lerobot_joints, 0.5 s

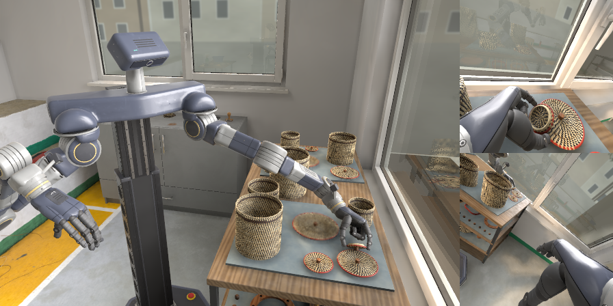R joints 82 64 -50 119 94 -99 -15, 360 -278 262, 2 3 -100, 71 70 3, 96, tips 15 -12 123, 21 106 124, 4 106 125, -13 107 122, -28 104 102. L joints 28 76 124 49 -32 -64 -53, 584 538 36, 55 -54 -63, -70 -71 0, 43, tips 16 -7 124, 15 -86 125, 6 -45 63, -10 -43 56, -22 -42 51. Torso joints 633. Base. Camera 1103 -286 752, -79 48 -39, 53 85 -1
{"right_j1.pos": 82.3, "right_j2.pos": 63.6, "right_j3.pos": -50.3, "right_j4.pos": 118.8, "right_j5.pos": 94.5, "right_j6.pos": -98.6, "right_j7.pos": -15.2, "right_grip.pos": 100, "right_thumb_x.pos": 14.9, "right_thumb_y.pos": -12.0, "right_thumb_z.pos": 123.1, "right_index_x.pos": 21.1, "right_index_y.pos": 105.7, "right_index_z.pos": 124.2, "right_middle_x.pos": 4.0, "right_middle_y.pos": 106.3, "right_middle_z.pos": 125.3, "right_ring_x.pos": -12.5, "right_ring_y.pos": 106.7, "right_ring_z.pos": 121.6, "right_little_x.pos": -28.1, "right_little_y.pos": 104.4, "right_little_z.pos": 102.2, "left_j1.pos": 27.9, "left_j2.pos": 75.5, "left_j3.pos": 123.5, "left_j4.pos": 48.7, "left_j5.pos": -31.6, "left_j6.pos": -64.1, "left_j7.pos": -52.6, "left_grip.pos": 45, "left_thumb_x.pos": 15.9, "left_thumb_y.pos": -7.3, "left_thumb_z.pos": 124.4, "left_index_x.pos": 15.3, "left_index_y.pos": -86.3, "left_index_z.pos": 125.5, "left_middle_x.pos": 6.3, "left_middle_y.pos": -44.9, "left_middle_z.pos": 62.7, "left_ring_x.pos": -10.4, "left_ring_y.pos": -43.0, "left_ring_z.pos": 56.2, "left_little_x.pos": -22.0, "left_little_y.pos": -42.0, "left_little_z.pos": 51.2, "t1.pos": 633.4, "forward.pos": 0.0, "left.pos": 0.0, "turn_left.pos": 0.0}

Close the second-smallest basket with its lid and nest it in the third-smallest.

{"right_j1.pos": 82.3, "right_j2.pos": 63.6, "right_j3.pos": -50.3, "right_j4.pos": 118.8, "right_j5.pos": 94.5, "right_j6.pos": -98.6, "right_j7.pos": -15.2, "right_grip.pos": 100, "right_thumb_x.pos": 14.9, "right_thumb_y.pos": -12.0, "right_thumb_z.pos": 123.1, "right_index_x.pos": 21.1, "right_index_y.pos": 105.6, "right_index_z.pos": 124.3, "right_middle_x.pos": 3.9, "right_middle_y.pos": 106.3, "right_middle_z.pos": 125.3, "right_ring_x.pos": -12.6, "right_ring_y.pos": 106.7, "right_ring_z.pos": 121.6, "right_little_x.pos": -28.1, "right_little_y.pos": 104.3, "right_little_z.pos": 102.2, "left_j1.pos": 27.9, "left_j2.pos": 75.5, "left_j3.pos": 123.5, "left_j4.pos": 48.7, "left_j5.pos": -31.6, "left_j6.pos": -64.1, "left_j7.pos": -52.6, "left_grip.pos": 49, "left_thumb_x.pos": 15.6, "left_thumb_y.pos": -5.3, "left_thumb_z.pos": 124.4, "left_index_x.pos": 15.3, "left_index_y.pos": -88.1, "left_index_z.pos": 125.4, "left_middle_x.pos": 6.3, "left_middle_y.pos": -44.3, "left_middle_z.pos": 71.4, "left_ring_x.pos": -9.8, "left_ring_y.pos": -39.7, "left_ring_z.pos": 62.6, "left_little_x.pos": -21.6, "left_little_y.pos": -39.8, "left_little_z.pos": 55.8, "t1.pos": 633.4, "forward.pos": 0.0, "left.pos": 0.0, "turn_left.pos": 0.0}
